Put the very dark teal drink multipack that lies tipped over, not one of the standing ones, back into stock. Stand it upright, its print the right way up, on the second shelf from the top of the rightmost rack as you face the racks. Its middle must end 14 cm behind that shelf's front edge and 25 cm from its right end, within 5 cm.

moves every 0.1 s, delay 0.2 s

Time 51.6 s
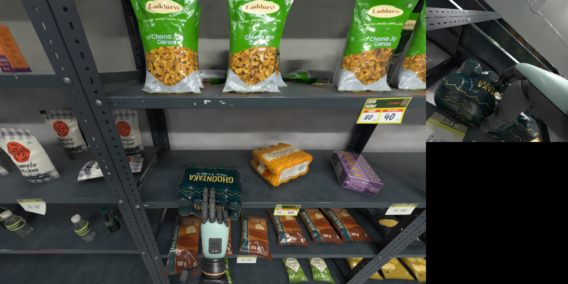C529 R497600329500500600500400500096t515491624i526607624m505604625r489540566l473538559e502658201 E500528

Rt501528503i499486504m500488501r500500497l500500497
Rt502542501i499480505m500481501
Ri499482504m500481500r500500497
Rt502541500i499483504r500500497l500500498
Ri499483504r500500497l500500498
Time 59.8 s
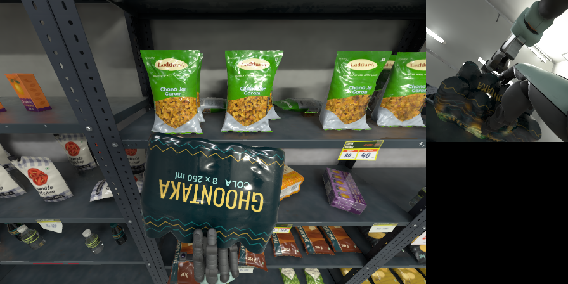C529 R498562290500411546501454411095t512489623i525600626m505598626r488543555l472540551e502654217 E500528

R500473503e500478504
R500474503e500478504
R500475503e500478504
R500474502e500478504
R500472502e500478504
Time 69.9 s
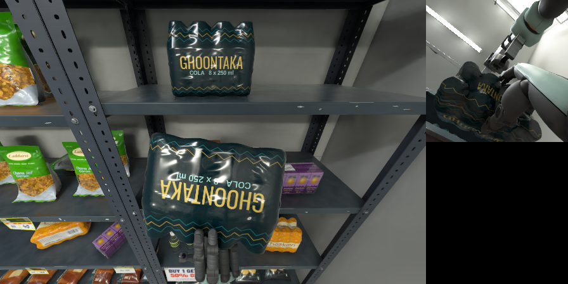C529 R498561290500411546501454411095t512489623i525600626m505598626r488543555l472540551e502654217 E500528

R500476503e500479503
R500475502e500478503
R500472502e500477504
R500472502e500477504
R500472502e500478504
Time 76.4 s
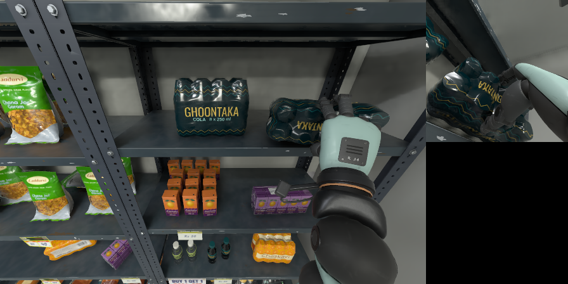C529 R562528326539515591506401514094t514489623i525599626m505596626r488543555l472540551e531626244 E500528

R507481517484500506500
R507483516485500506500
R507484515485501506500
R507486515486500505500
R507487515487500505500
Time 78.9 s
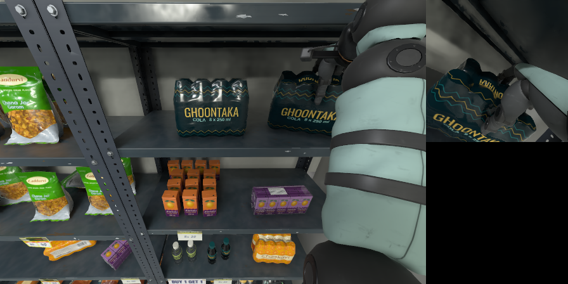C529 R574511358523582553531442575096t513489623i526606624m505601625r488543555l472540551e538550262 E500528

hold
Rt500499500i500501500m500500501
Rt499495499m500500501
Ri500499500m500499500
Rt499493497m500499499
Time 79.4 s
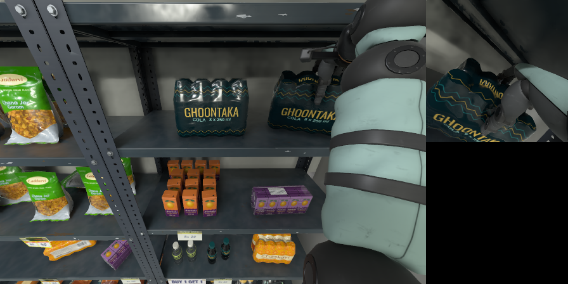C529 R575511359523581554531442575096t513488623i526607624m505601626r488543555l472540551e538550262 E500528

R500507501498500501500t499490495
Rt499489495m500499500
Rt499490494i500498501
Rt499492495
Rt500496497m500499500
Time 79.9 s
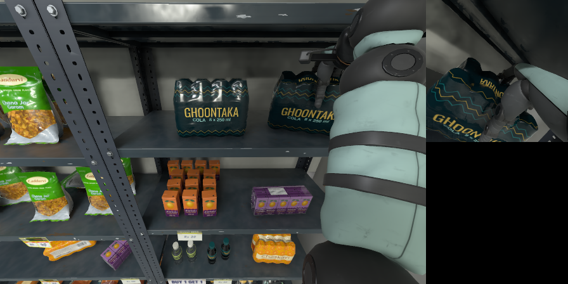C529 R575512359523581554531441575096t511475617i526609623m505602625r488543555l472540551e538551262 E500528

Rt500496497
hold
Ri500498501
hold
R501505501
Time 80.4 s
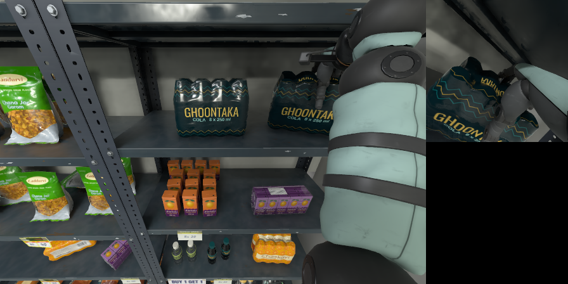C529 R575513360523581554531441575096t511467612i527611622m505604625r488543555l472540551e538551262 E500528

R504505509500500499500
R507506516501500499500
R507506516
R506507513m500499500
R505507511501500499500m500498500
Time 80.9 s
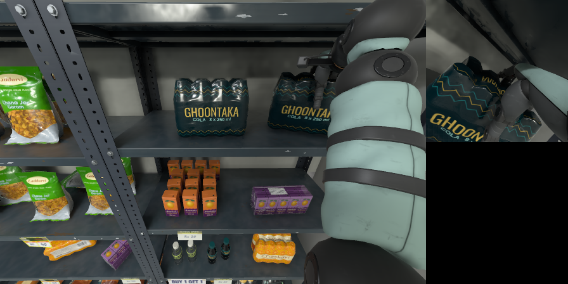C529 R577514364524581554531441575096t511467612i527612622m505603625r488543555l472540551e537549262 E500528

R504508510502500499500
R503508508i500499500
R503507506501500500500
R502499503504500499500
R500491498508500498500
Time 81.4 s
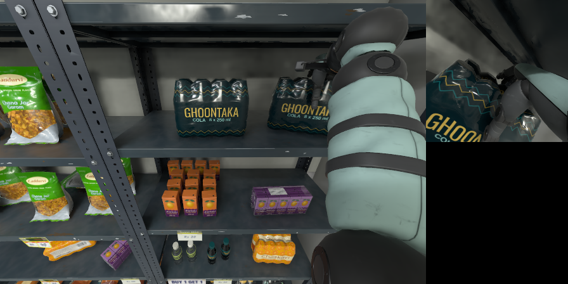C529 R579515370525580555530440574096t511467612i526608624m505604625r488544555l472540551e537543261 E500528

R496490489509500497500
R492496482507500497500t500501501
R494501487504500498500
R498501496t500501501
Rt500502501
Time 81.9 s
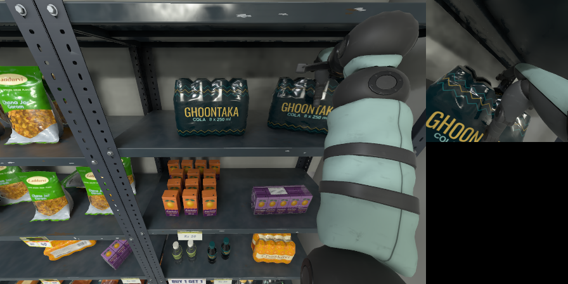C529 R577511365528572564527431567096t511467612i526605624m505601625r488543555l472540551e538554263 E500528

R500500500
R499500498501500500500t500501501
R495501488505500498500
R491503477509500496500
R488506470511500495500
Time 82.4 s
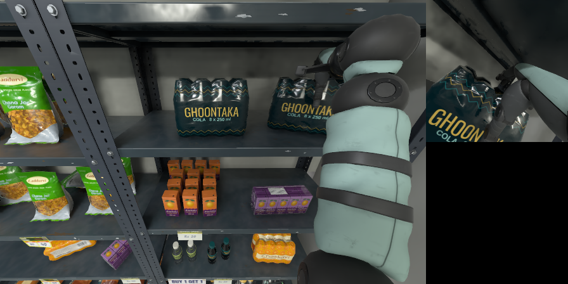C529 R577511364528570565526429565096t511470614i526605624m505601625r488543555l472540551e538557263 E500528

R486506466513500495500
R485508463513500495500
R484508460512500495500
R483507458510500495500
R482507457509500496500
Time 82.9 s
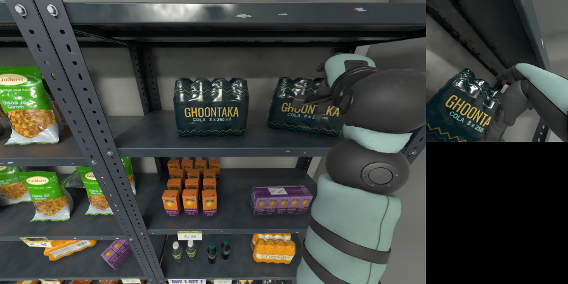C529 R570513346534551579519414547096t511470614i526605624m505601625r488543555l472540551e538584262 E500528

R482507457509500496500
R483507458509501496500
R485506462508501496500
R487506470507500497500
R493504481504500498500
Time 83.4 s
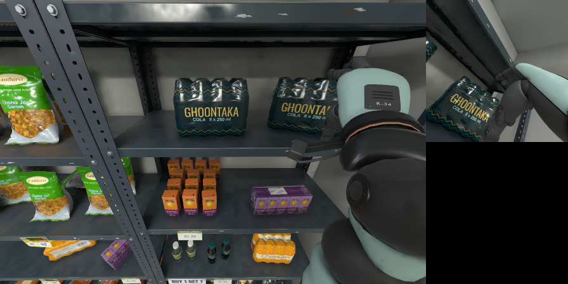C529 R561516325538534586513406532096t511470614i526605624m505601625r488543555l472540551e536605256 E500528

R497501492
hold
hold
hold
hold
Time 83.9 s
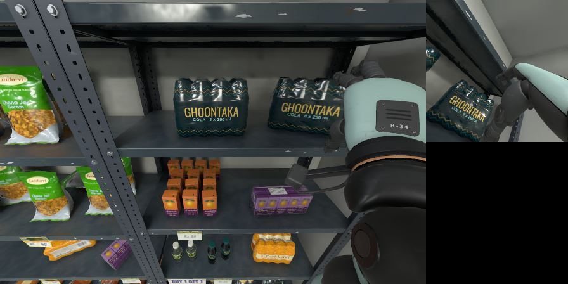C529 R558517315539527588510404525096t511470614i526605624m505601625r488543555l472540551e535612253 E500528

hold
hold
hold
hold
hold
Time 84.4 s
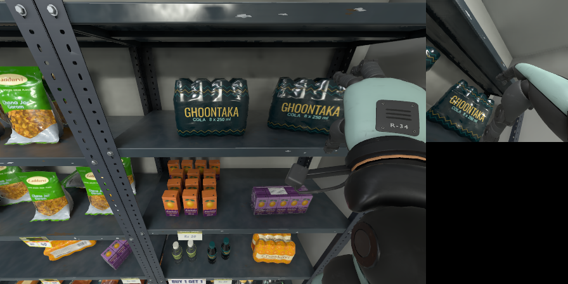C529 R558517316539527588510404525096t511470614i526605624m505601625r488543555l472540551e535612253 E500528

hold
hold
hold
hold
hold
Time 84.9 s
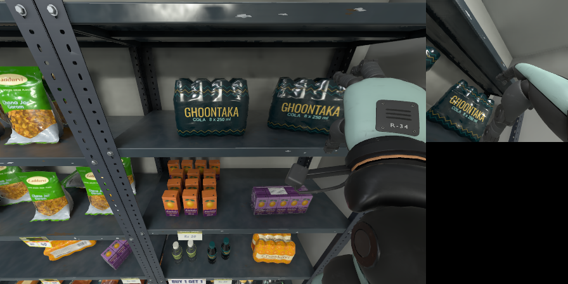C529 R558517316539527588510404525096t511470614i526605624m505601625r488543555l472540551e535612253 E500528

done
